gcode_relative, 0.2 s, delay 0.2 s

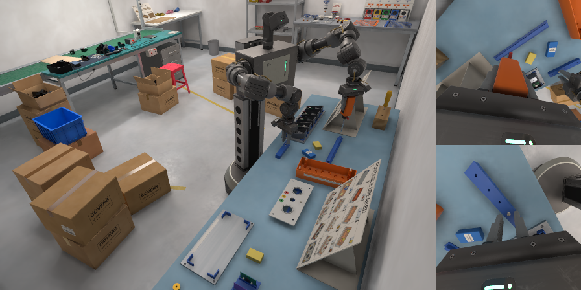R 429 -179 51, 0 0 -100, -100 3 0, 24. L 595 72 245, 0 -1 -100, -39 -92 1, 42. Base. Camera 1305 -1150 931, -70 42 -57, 55 83 -6

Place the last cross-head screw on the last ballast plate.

T1 G91 G1 X0.9 Y0.4 Z-3.3
T2 G91 G1 X0.0 Y0.0 Z0.0 A0.0 B0.0 C0.0 S31.8
